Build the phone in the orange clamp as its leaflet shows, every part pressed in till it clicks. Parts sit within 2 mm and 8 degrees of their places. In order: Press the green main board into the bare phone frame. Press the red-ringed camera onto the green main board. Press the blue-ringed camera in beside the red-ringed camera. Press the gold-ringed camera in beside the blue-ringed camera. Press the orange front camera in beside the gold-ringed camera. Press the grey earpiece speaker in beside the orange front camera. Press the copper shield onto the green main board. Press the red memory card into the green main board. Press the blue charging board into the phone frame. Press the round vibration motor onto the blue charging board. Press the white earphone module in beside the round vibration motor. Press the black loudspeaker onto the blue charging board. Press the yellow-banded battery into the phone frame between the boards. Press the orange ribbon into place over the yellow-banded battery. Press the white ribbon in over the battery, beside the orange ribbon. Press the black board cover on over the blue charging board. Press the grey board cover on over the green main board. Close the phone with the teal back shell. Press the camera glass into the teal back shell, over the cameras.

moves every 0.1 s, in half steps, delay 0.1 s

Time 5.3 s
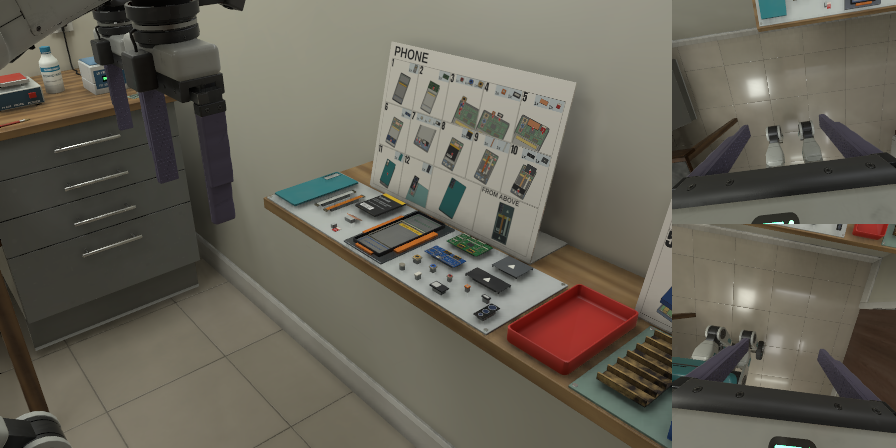C528 R457580410500600500561500421128e413536354 L414595503500600500561500421128e345539531

hold
B503500499
B510500497
B521500494
B532500491
B541500489
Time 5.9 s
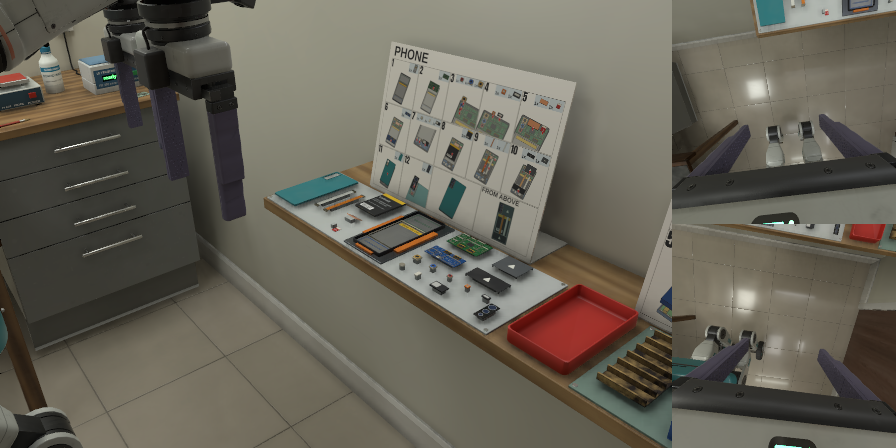C528 R462580412500600500560500420128e416536355 L420594505500600500560500420128e350539533

B549499487
B555499484
B561499482
B564499482
B567499482
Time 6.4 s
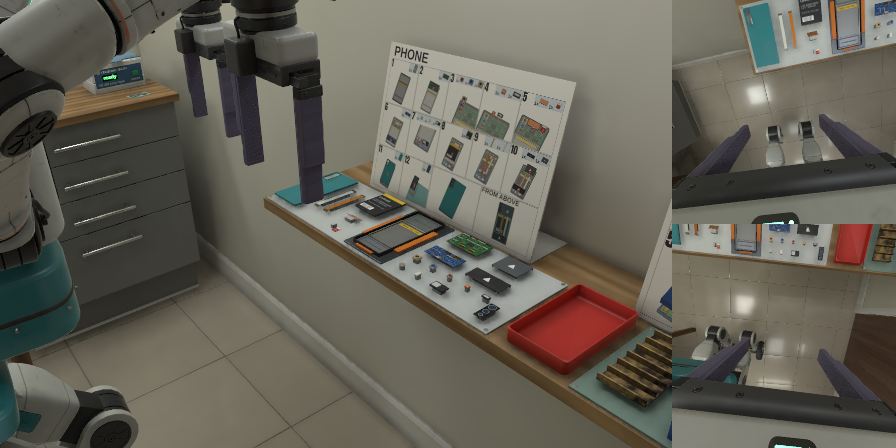C528 R484580421500600500555500417128e434536367 L447595517500600500555500416128e377539548

B567499481
B566499481
B562499482
B558499484
B552499485
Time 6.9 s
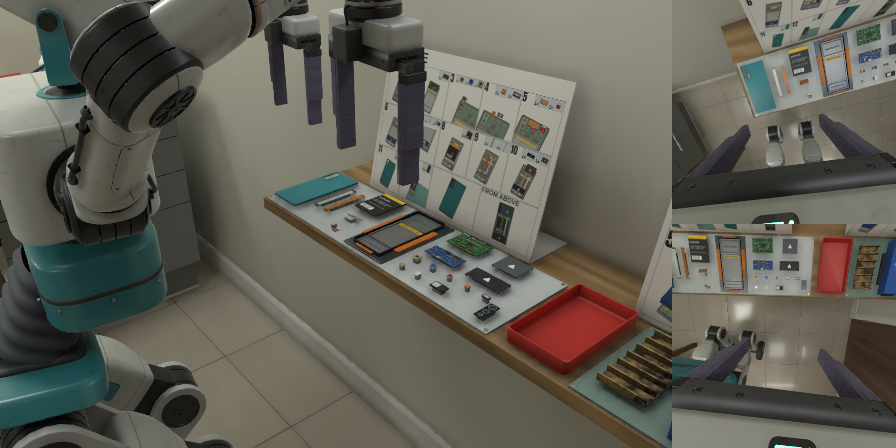C528 R512580431500600500549500413128e458536381 L482595529500600500549500413128e415539565

B545499487
B536499490
B527500493
B517500495
hold
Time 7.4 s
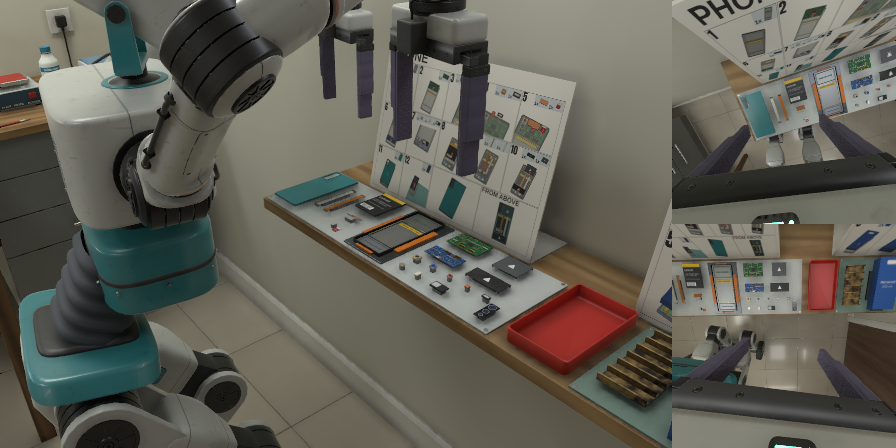C528 R529580436500600500546500411128e474536388 L503595535500600500545500411128e439539575

hold
hold
hold
hold
hold
